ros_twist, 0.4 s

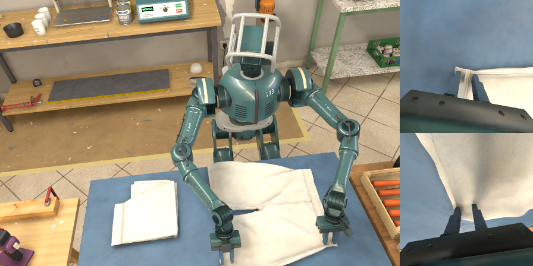R 684 -215 18, 39 1 -92, -1 100 1, 26. L 657 195 17, 26 -1 -97, 0 -100 1, 26. Base. Camera 1229 -295 1289, -70 2 -72, 10 99 -6

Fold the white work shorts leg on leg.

right_twist: {linear: {x: 0.003, y: 0.000, z: -0.001}, angular: {x: 0.00, y: 0.00, z: 0.00}}
right_gripper: {position: 0.020}
left_twist: {linear: {x: 0.000, y: 0.001, z: 0.001}, angular: {x: 0.00, y: -0.01, z: 0.00}}
left_gripper: {position: 0.020}
cmd_vel: {linear: {x: 0.000, y: 0.000}, angular: {z: 0.000}}
